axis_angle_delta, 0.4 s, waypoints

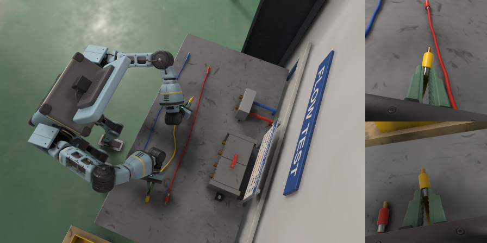R 563 -268 58, 13 -81 -57, -99 -16 0, 10. L 563 287 57, 13 81 -57, 99 -16 0, 10. Base. Camera 756 -494 1737, -10 37 -93, 93 37 5

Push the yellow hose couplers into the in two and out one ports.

right position: 5.3 5.0 3.1; rotation: 0.01 -0.01 1.00 25.4; gripper: 0.0
left position: 5.3 -2.6 3.1; rotation: -0.01 0.01 -1.00 25.0; gripper: 0.0
base: 0.0 0.0 0.0
